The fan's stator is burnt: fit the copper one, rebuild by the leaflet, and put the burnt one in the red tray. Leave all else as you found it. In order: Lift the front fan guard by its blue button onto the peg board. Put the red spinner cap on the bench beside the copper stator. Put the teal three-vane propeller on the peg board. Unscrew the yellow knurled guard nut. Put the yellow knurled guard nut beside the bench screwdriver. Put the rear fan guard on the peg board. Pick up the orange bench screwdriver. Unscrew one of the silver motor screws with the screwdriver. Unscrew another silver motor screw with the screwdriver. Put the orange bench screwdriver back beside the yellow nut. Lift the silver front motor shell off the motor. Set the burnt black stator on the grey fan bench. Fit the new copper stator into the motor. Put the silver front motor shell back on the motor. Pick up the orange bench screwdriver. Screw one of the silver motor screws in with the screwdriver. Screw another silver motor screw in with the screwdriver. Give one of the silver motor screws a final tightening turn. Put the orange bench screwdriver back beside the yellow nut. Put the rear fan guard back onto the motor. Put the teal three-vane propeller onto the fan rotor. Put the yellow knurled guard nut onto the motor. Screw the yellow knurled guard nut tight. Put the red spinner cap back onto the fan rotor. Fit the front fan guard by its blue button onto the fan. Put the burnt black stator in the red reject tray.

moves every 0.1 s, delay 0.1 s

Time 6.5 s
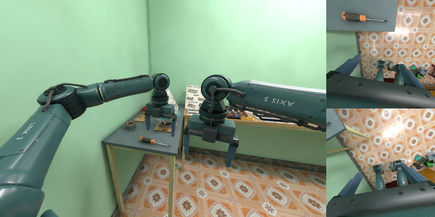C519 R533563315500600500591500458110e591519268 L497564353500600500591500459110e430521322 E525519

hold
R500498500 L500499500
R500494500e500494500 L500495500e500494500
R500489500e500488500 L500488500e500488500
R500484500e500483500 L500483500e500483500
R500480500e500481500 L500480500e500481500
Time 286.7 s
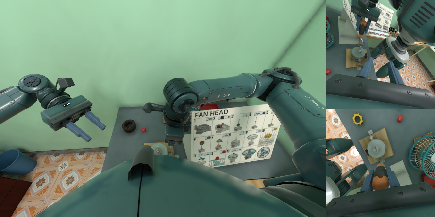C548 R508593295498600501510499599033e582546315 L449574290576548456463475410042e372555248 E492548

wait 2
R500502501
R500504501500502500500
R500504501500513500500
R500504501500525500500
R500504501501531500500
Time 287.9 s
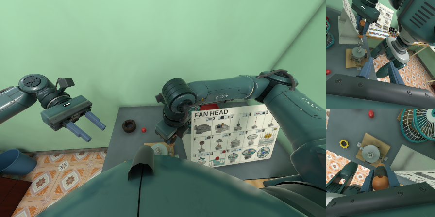C548 R508593296499600503579499561033e580548315 L449574290576548456463475410042e372555248 E492548

R501503501500533500500
R502503501500533500500
R502503500501533500500
R502503500501533500500
R501503501500533500500e499500500
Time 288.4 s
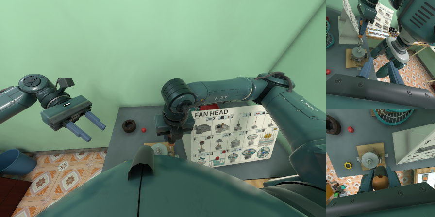C548 R509593296500600503599499510033e580549315 L449574290576548456463475410042e372555248 E492548

R501503501500533500500e501489502
R501503500501533500500
R501503500501533500500
R501503500500533500500
R501503500500533500500
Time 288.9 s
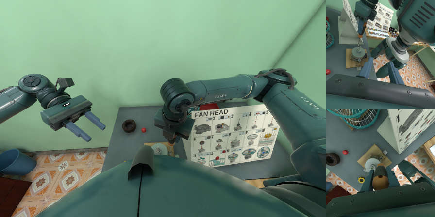C548 R509593296502600503587500451033e580547316 L449574290576548456463475410042e372555248 E492548

R501503500501533500500
R501503500501533500500
R501503500500533500500
R501503500500533500500
R501503499500533500500e502500500
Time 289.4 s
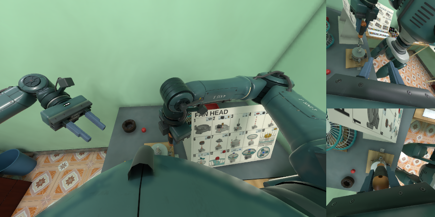C548 R509593296503600501543500410033e579549315 L449574290576548456463475410042e372555248 E492548

R501503499501532500500
R501503500500525500500e502497500
R500503500500516500500e502493501
R500503500500512500500
R500503500500512500500e500496500
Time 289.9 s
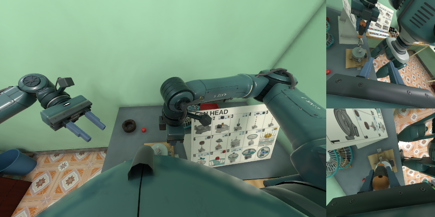C548 R509593295503600500498500400033e580547316 L449574290576548456463475410042e372555248 E492548

R500503500500512500500
R500503500500512500500
R500503500500511500500
R501503500500511500500
R501503500500512500500
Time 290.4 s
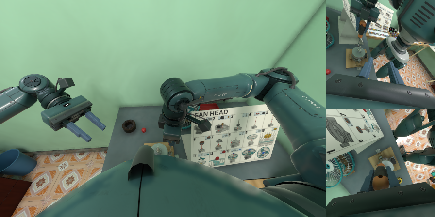C548 R509593295503600500478500402033e580546316 L449574290576548456463475410042e372555248 E492548

R500503500500512500500
R500503500500512500500
R500503500500512500500
R500503500500512500500
R500503500500512500500
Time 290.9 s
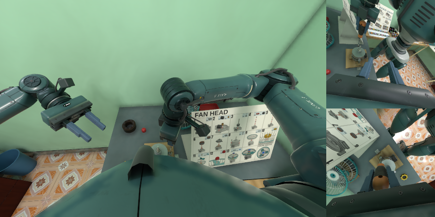C548 R509593295503600499458500409033e580547315 L449574290576548456463475410042e372555248 E492548

R500500500500500500500
R500500500500495500500
hold
hold
hold
R501501501500504500500
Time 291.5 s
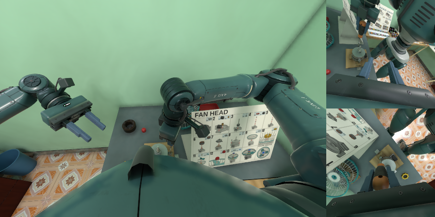C548 R509593295503600499459500409033e580547315 L449574290576548456463475410042e372555248 E492548

R501502501500508500500
R501503500500509500500
R501503500500509500500
R500503500500510500500
R500503500500510500500
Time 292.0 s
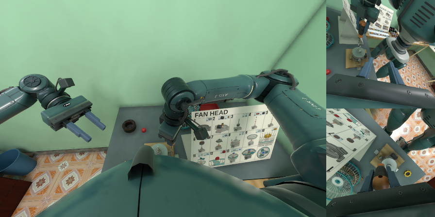C548 R509593295502600499447500415033e581547315 L449574290576548456463475410042e372555248 E492548

R500503501500508500500
R500503501500506500500
R500503500500505500500
R500503500500504500500
R501503500500504500500
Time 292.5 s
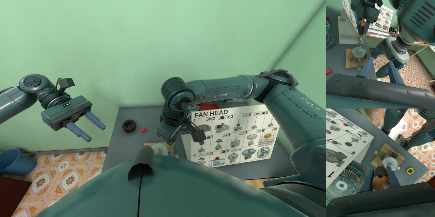C548 R509593295502600498439500421033e581548315 L449574290576548456463475410042e372555248 E492548

R501503500500505500500
R500503500500505500500
R500503501500504499500
R500500500500500500500
hold
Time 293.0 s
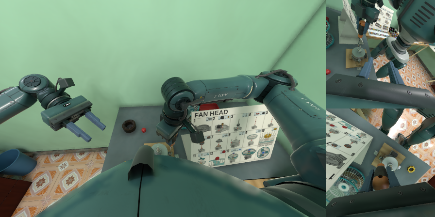C548 R509593295502600498435500424033e581548315 L449574290576548456463475410042e372555248 E492548

hold
R500500500500500500500
hold
R500497500 L503500500
R500483500 L516497501
R500467500e499473504 L531493502
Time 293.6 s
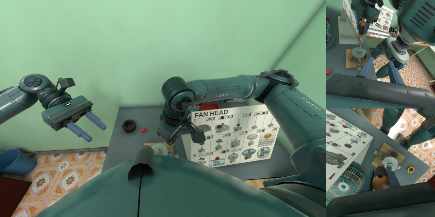C548 R509590295501600498436500424033e581546315 L452573290576547456463475410042e373555250 E492548

R500455500e498459504 L543490503
R500450500500499500500 L549488504
R499456500500492501500e500460498 L546489503
R498467499500483503500e504472497 L537492503
R496478499500475505500e504491498 L521495502
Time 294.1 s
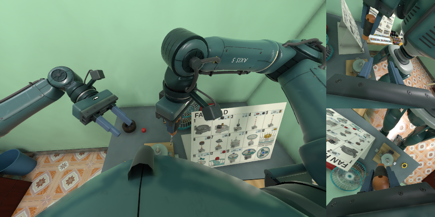C548 R509568295500600499443499418033e580529316 L474568292576548455463475410042e380559263 E492548

R495489499501468505500 L507498500
R494494499502465506500 L500500500
R493495498502465506500
R492496498503465506500
R491497497504465506500 L500500500
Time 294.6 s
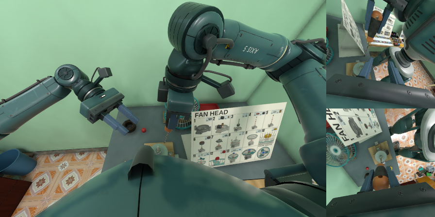C548 R506563294490600498501499400033e581529316 L477568292576548456463475410042e383559267 E492548

R491499497505466506500
R492500497506466506500
R492501497506465506500
R491501497507465506500
R491501497508466506500
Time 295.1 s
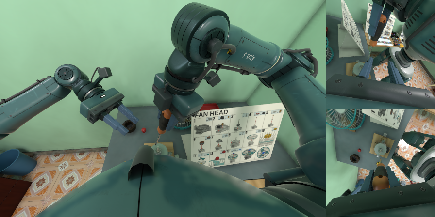C548 R501563292478598499567514427033e579535316 L477568292576548456463475410042e383559267 E492548

R492501497508466506500
R492502497509467506500
R492502497510467506500
R491501497511467506500
R492502497512467506500
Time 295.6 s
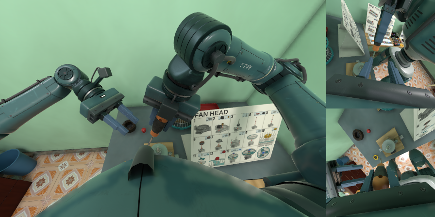C548 R497563290469595499593530479033e579540316 L477568292576548456463475410042e383559267 E492548

R492502498513467506500
R492502498513467506500
R492501497514467506500
R491501497514468506500
R492502497515468506500
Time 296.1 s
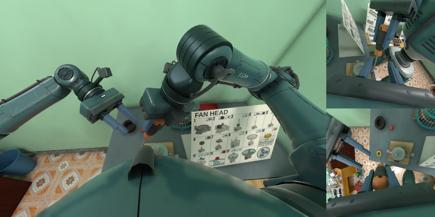C548 R492565289457590499578538550033e578546316 L477568292576548456463475410042e383559267 E492548

R492502497516468506500
R492501497517469506500
R492501497516472506500
R495501498510482504500
hold
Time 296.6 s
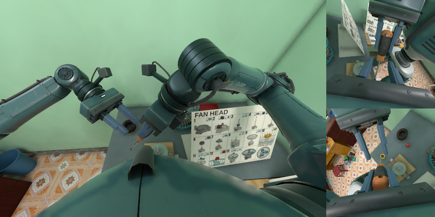C548 R488565287448586498537524590033e579550315 L477568292576548456463475410042e383559267 E492548

hold
hold
hold
L510506493
R500500500501500500500 L520513487
L521513487
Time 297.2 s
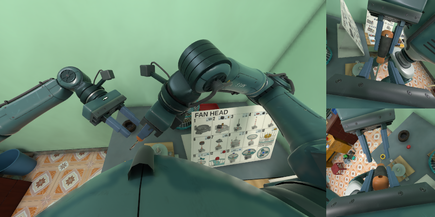C548 R488565287448586498537524590033e579550315 L480570290576548456463475410042e383560267 E492548

L517510489
L509506494
hold
L500500500
hold
L500500500500500500460
L500500500500500500460
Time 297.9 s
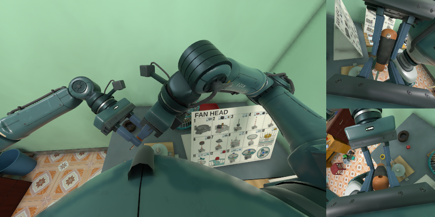C548 R488565287448586499537523590033e579550315 L486573286576548456463475410042e385563268 E492548

L500500500500500500461
hold
hold
hold
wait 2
R500500501500500500513
